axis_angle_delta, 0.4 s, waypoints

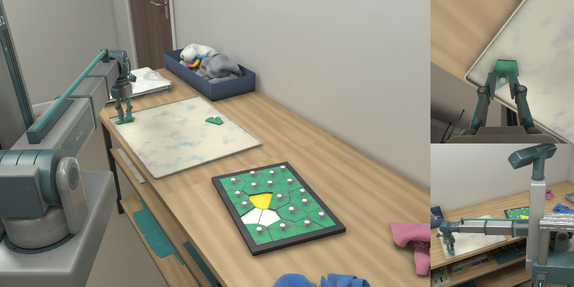R 46 788 29, 0 0 -100, 96 -27 0, 24. Base. Camera 452 -683 743, -3 87 -50, 100 2 -3

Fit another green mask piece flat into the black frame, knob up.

position: 0.0 0.0 -0.1; gripper: 0.0
base: 0.0 0.0 0.0
